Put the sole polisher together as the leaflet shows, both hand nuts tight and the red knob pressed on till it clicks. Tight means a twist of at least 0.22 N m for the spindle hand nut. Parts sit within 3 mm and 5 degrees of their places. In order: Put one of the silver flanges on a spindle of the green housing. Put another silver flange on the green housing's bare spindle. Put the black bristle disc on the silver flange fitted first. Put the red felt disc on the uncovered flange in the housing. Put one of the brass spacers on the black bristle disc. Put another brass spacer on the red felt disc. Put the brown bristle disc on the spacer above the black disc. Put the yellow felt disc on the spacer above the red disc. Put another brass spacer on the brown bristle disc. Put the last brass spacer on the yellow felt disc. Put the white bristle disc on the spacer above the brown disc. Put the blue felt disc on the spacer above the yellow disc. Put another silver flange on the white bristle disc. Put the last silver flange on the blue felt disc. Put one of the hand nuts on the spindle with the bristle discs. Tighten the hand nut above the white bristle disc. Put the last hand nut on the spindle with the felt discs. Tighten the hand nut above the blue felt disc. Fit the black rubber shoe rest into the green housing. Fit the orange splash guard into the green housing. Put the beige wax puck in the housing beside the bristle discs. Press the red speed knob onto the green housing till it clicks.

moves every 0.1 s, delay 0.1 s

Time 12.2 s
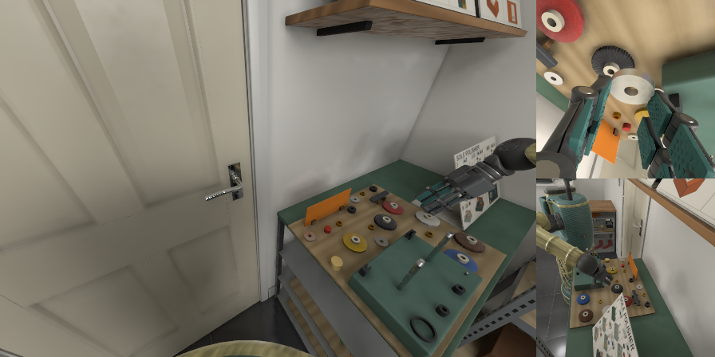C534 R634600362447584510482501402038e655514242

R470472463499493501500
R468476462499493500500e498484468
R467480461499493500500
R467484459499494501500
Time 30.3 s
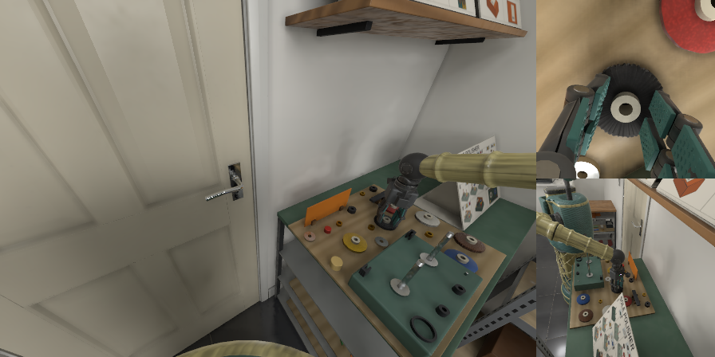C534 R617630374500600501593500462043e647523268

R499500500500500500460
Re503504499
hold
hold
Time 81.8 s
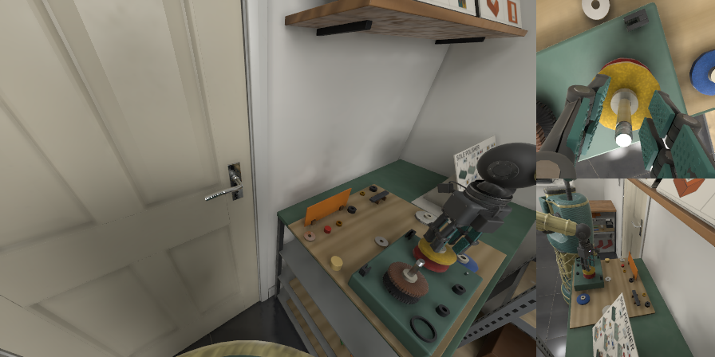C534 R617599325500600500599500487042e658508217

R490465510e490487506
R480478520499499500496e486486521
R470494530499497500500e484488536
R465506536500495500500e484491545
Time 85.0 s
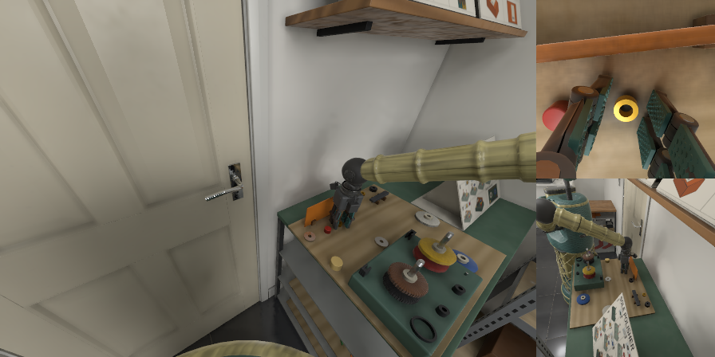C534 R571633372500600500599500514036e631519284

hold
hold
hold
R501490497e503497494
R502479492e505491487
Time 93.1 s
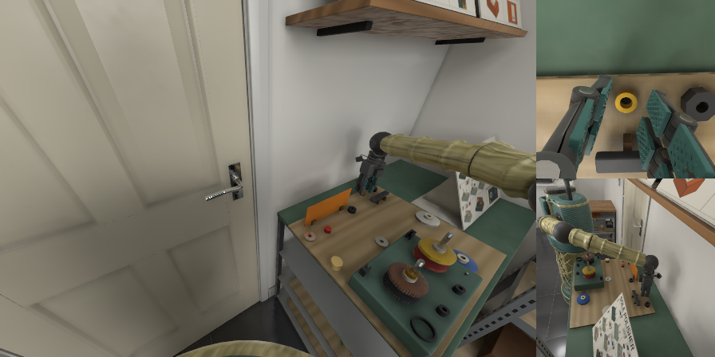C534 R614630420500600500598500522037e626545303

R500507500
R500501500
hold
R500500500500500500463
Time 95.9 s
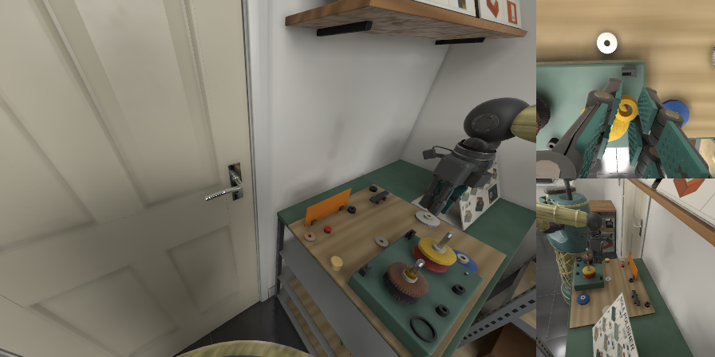C534 R616584340500600501598499522018e655509230

R501502470
R500504485
R500502495
hold
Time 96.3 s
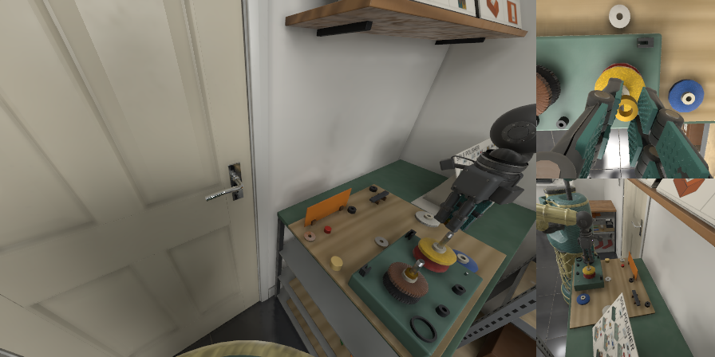C534 R617585329500600500598500522018e658510218

hold
R500501496
R500502491
R500504490
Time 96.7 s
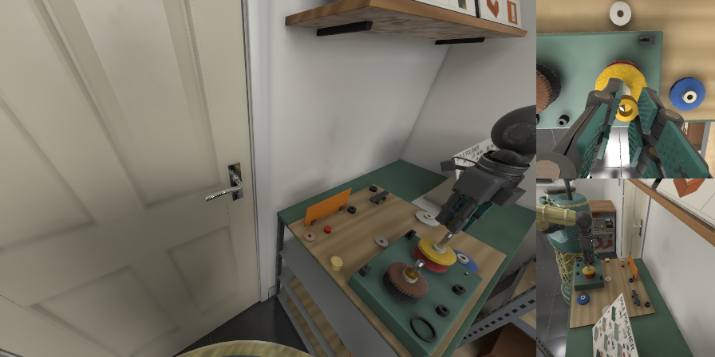C534 R617585328500600500598500522018e659510217

R500505492
R500506496
R499507499500501500500
R499509500500507500500e502503502
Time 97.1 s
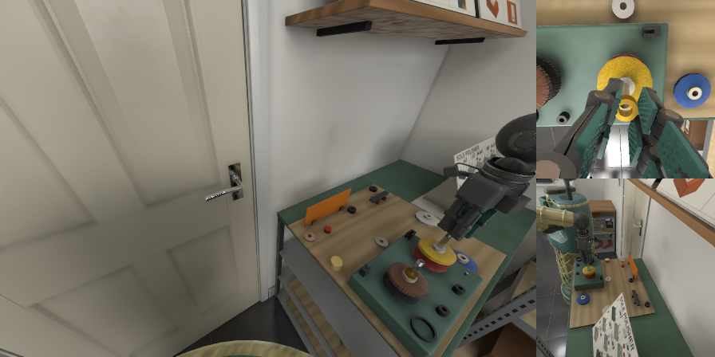C534 R617588325500600500598500521018e660511214

R499509500500513500500e500501502
R500509500500518500500e498498501
R500509500500520500500
R500510500500520500500
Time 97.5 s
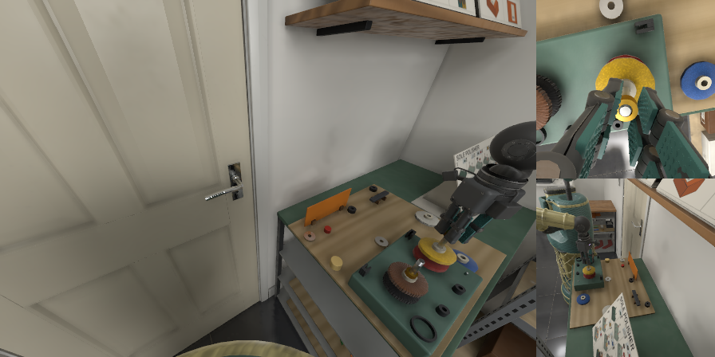C534 R617592325500600500600500500018e659510215

R500511500500518500500
R499515500500511500500
R499520500e504506505
R500517500
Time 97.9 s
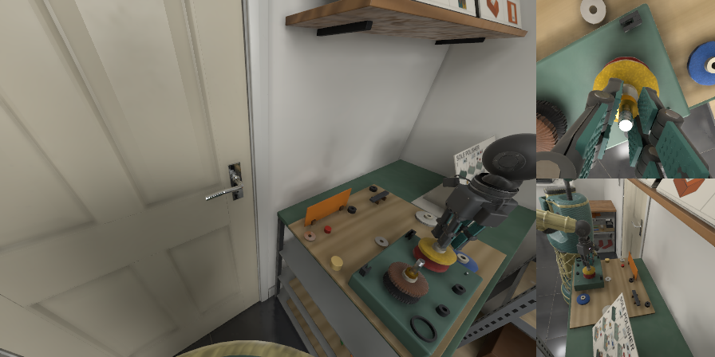C534 R617598325500600500598500478018e658509216

R500511500
hold
R500501500
hold
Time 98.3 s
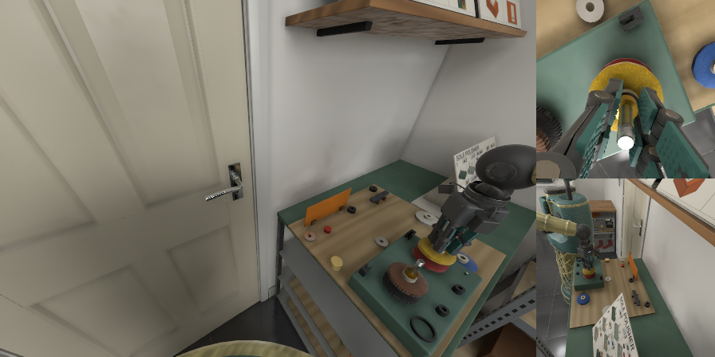C534 R617602325500600500598500479018e659511218

hold
R500501500500500500519
hold
hold
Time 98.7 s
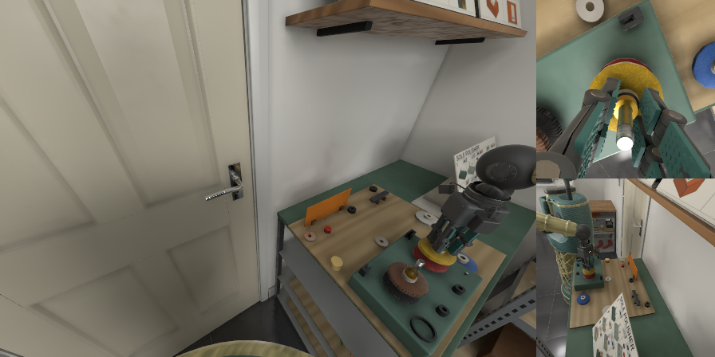C534 R617602325500600500598500479032e659511218

hold
R499497500
R499487501
R500475501
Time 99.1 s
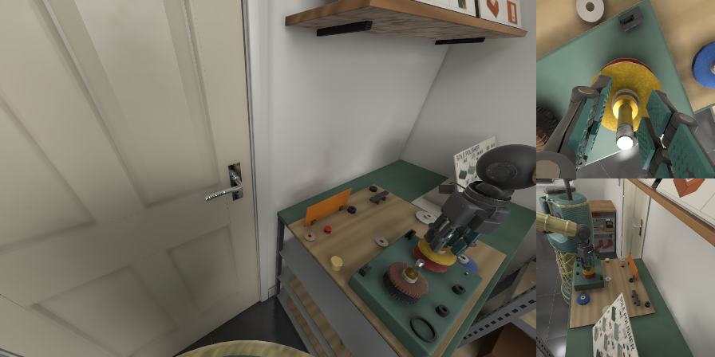C534 R617601325500600500598500479037e659511217

R499463500e495491491
R500457501e494490491
R507467509e495492499
R515484518500500500506e497497510
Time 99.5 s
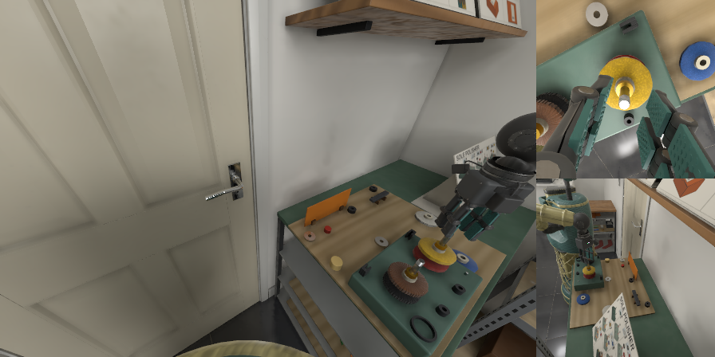C534 R618585326500600500598500479037e657507214

R523502529e500504521
R529515536e502509529
R531523537e502512532
R530526536e502514532
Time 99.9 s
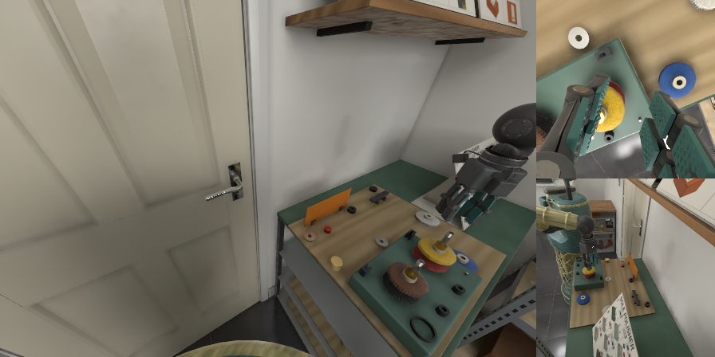C534 R628587339499600500598501479043e657508222

R530527535e503517532
R529529535e502518532
R529531534e501518532
R528531534e501520532
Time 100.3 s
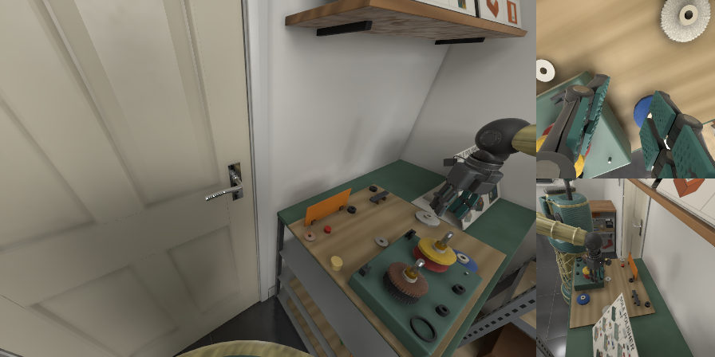C534 R641599355499600499598501479043e657515236

R528531534e500521532
R528533533e499523532
R527533532e499525532
R526532530e498525530
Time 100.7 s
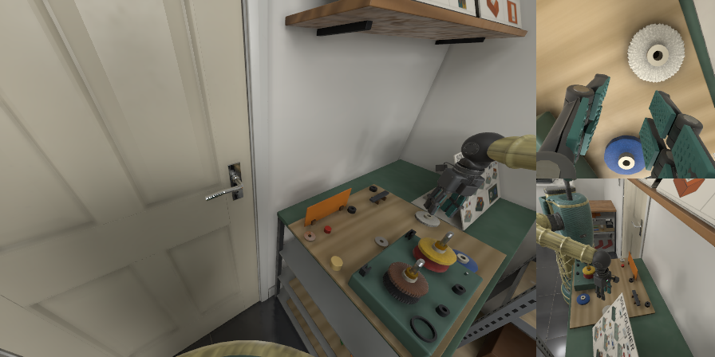C534 R654613369499600499598501479043e657524251

R520527524e497520525
R514520517e498516517
R507510509e499508508
Re500502502
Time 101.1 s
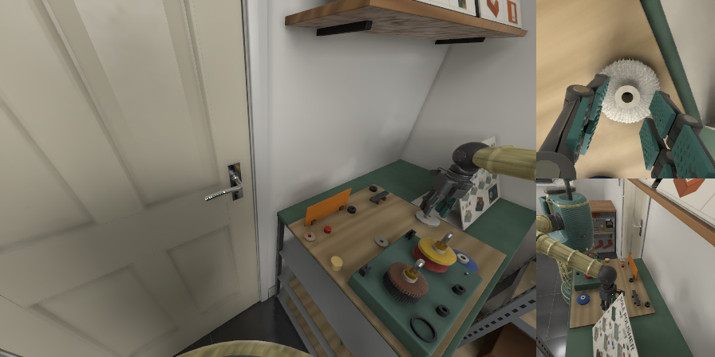C534 R662623379499600500598501479043e656534262

hold
R499499500500500499500
R500501500
R499506500
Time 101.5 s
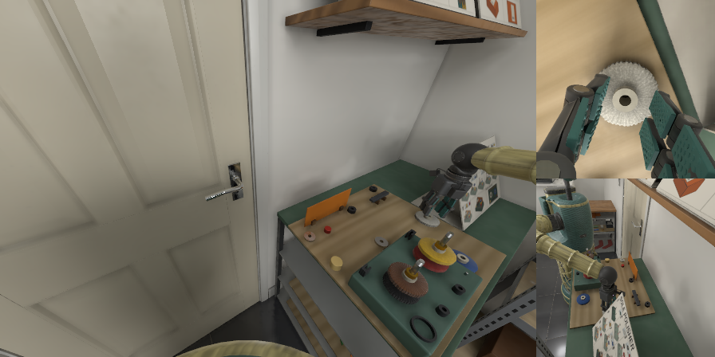C534 R662624379500600500598500479043e656534263

R499512500
R499514500
R499511500
R499507500
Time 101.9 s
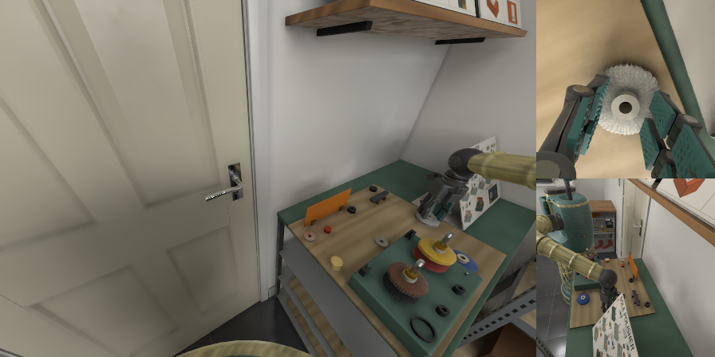C534 R662629379500600500598500479043e656536264

R499503500
hold
R500500500500500500460
R500500500500500500460
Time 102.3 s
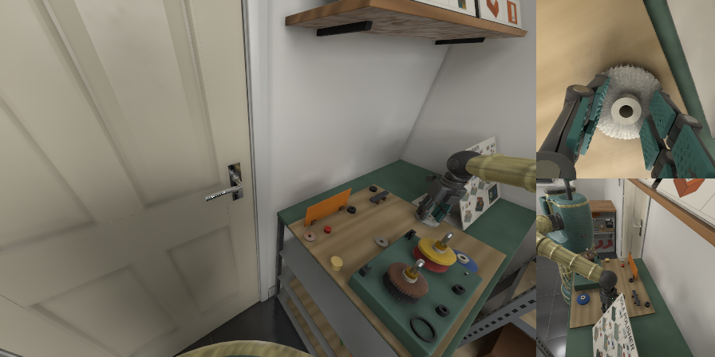C534 R662630379500600500598500479043e656536264

R500500500500500500460
R499500500500500500469
hold
hold
hold
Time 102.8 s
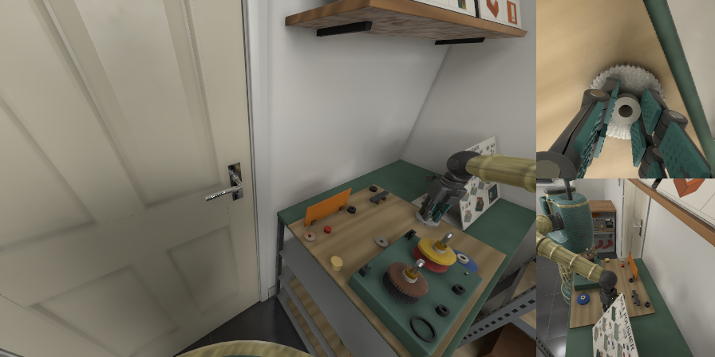C534 R662630379500600500598500479024e656536264

hold
R498488498e501497495
R495474495e501489490
R487463488e500480483
R479459481e500474477
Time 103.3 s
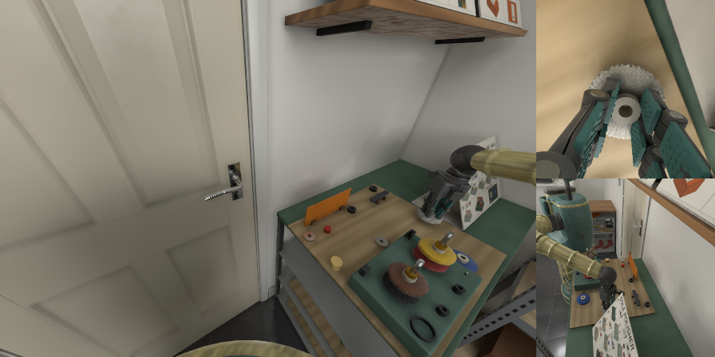C534 R660623377500600500598500479024e656534262

R474460476e500473474
R472462474e499473473
R470466472e499476473
R469467471e498477472
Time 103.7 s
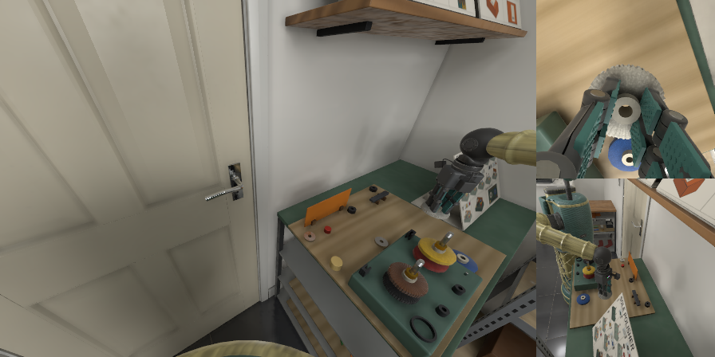C534 R649606367501600501598499479024e656522251

R468468470e498479472
R467469470e497480473
R467470470e496481474
R466472469e496482474
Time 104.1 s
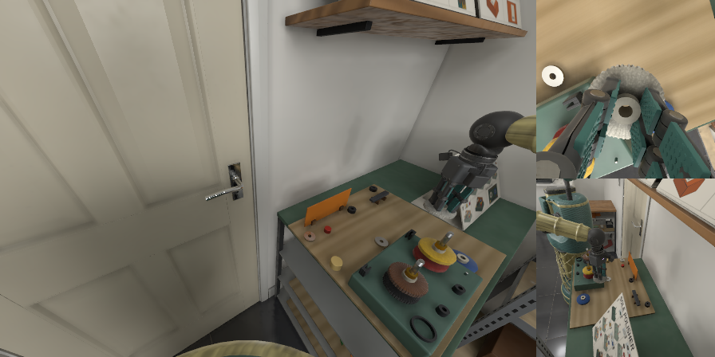C534 R635592354501600501598499479024e655512238

R465474468e496483474
R465475467e496485474
R464477466e495486474
R463480466e495486475
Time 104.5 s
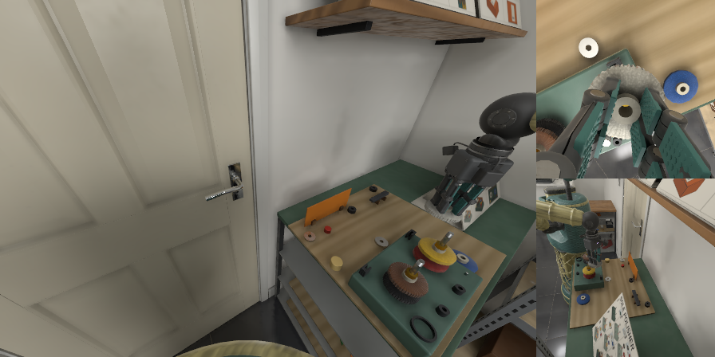C534 R620581339501600501598499479024e654505226

R462483465e495488477
R462488465e495490478
R462498465e496492481
R465508467e498495485
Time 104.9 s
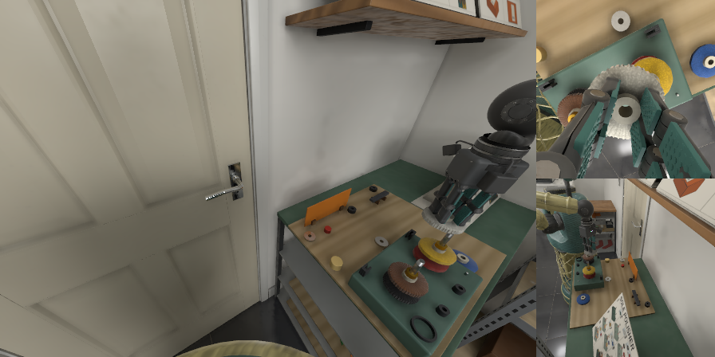C534 R604575324501600501598499479024e651499216

R475516477
R486519487
R494512495
R498504499
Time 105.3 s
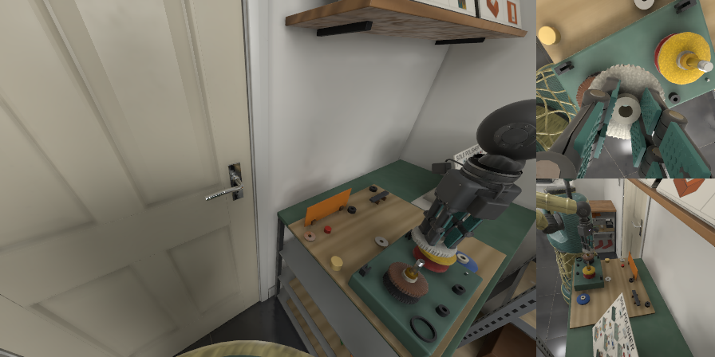C534 R594581315501600500598499479024e651498212

hold
hold
R494501495
R488501489
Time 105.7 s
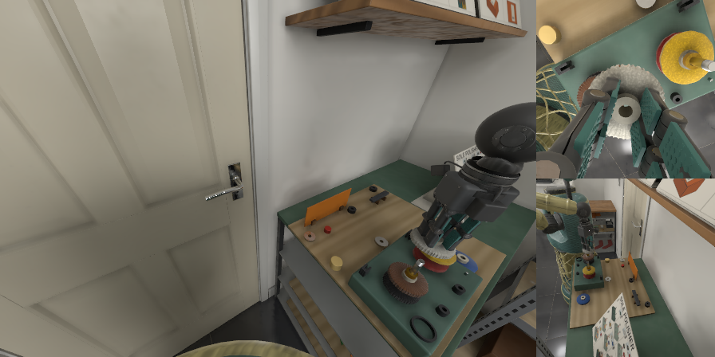C534 R594582315500600500598500479024e651498212

R484501485e499498494
R482502484e500499494
R484504486
R487504489
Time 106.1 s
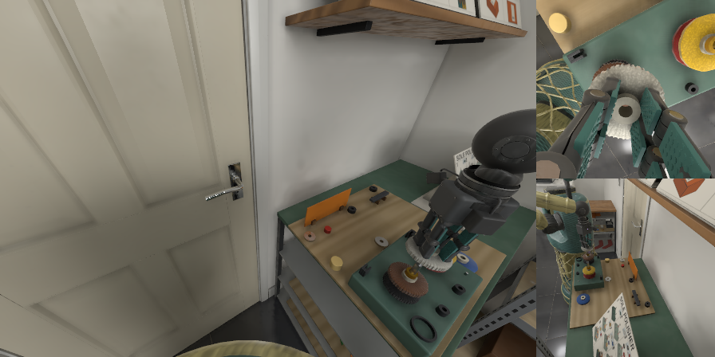C534 R587583308501600500598499479024e650497210

R493505494
R498507498500501500500
R500509501500507501500
R499509500500512500500
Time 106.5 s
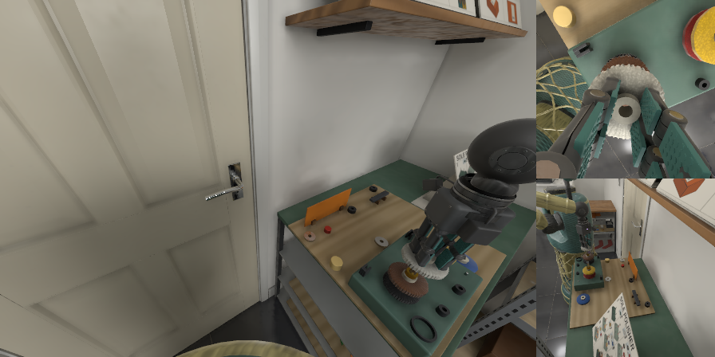C534 R585585306500600500597500476024e649496209

R499505500500509500500
hold
hold
R500504500500509500500e499499501
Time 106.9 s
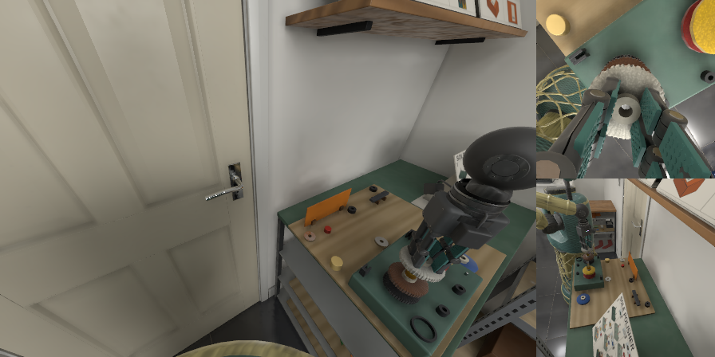C534 R585588306500600500594500467024e648495210

R500508500500518500500e496495502
R500510500500520500500e493493503
R499510500500518500500e493493503
R499512500500511500500
